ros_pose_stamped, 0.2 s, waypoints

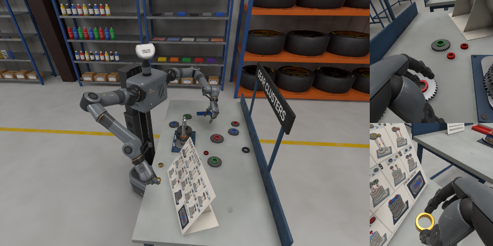R 533 -528 1008, 22 35 -91, 77 -63 -6, 16, tips 15 23 123, 25 65 124, 6 45 64, -14 43 56. L 485 172 986, -26 -34 -90, -85 53 5, 57, tips 16 4 124, 28 -96 125, 6 -44 75, -13 -40 67. Base. Camera 1040 -1033 1881, -44 68 -58, 84 54 0
right_pose: {position: {x: 0.5330, y: -0.5281, z: 1.0085}, orientation: {x: -0.886, y: -0.412, z: -0.176, w: 0.115}}
right_gripper: {position: 0.0155}
right_thumb: {thumb_x: 0.0154, thumb_y: 0.0230, thumb_z: 0.1232}
right_index: {index_x: 0.0252, index_y: 0.0653, index_z: 0.1244}
right_middle: {middle_x: 0.0056, middle_y: 0.0448, middle_z: 0.0637}
right_ring: {ring_x: -0.0135, ring_y: 0.0426, ring_z: 0.0562}
left_pose: {position: {x: 0.4854, y: 0.1723, z: 0.9860}, orientation: {x: 0.480, y: -0.849, z: 0.085, w: 0.204}}
left_gripper: {position: 0.0569}
left_thumb: {thumb_x: 0.0164, thumb_y: 0.0036, thumb_z: 0.1236}
left_index: {index_x: 0.0280, index_y: -0.0958, index_z: 0.1252}
left_middle: {middle_x: 0.0056, middle_y: -0.0437, middle_z: 0.0747}
left_ring: {ring_x: -0.0131, ring_y: -0.0403, ring_z: 0.0666}
base: {forward: 0.0000, left: 0.0000, turn_left: 0.000}

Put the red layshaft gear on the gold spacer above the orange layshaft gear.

right_pose: {position: {x: 0.5261, y: -0.4904, z: 1.0273}, orientation: {x: -0.852, y: -0.479, z: -0.165, w: 0.134}}
right_gripper: {position: 0.0010}
right_thumb: {thumb_x: 0.0191, thumb_y: 0.0409, thumb_z: 0.1191}
right_index: {index_x: 0.0232, index_y: 0.0479, index_z: 0.1186}
right_middle: {middle_x: 0.0056, middle_y: 0.0449, middle_z: 0.0637}
right_ring: {ring_x: -0.0134, ring_y: 0.0422, ring_z: 0.0564}
left_pose: {position: {x: 0.5018, y: 0.2025, z: 0.9768}, orientation: {x: 0.516, y: -0.827, z: 0.094, w: 0.200}}
left_gripper: {position: 0.0564}
left_thumb: {thumb_x: 0.0166, thumb_y: 0.0035, thumb_z: 0.1236}
left_index: {index_x: 0.0274, index_y: -0.0952, index_z: 0.1251}
left_middle: {middle_x: 0.0056, middle_y: -0.0439, middle_z: 0.0744}
left_ring: {ring_x: -0.0131, ring_y: -0.0403, ring_z: 0.0667}
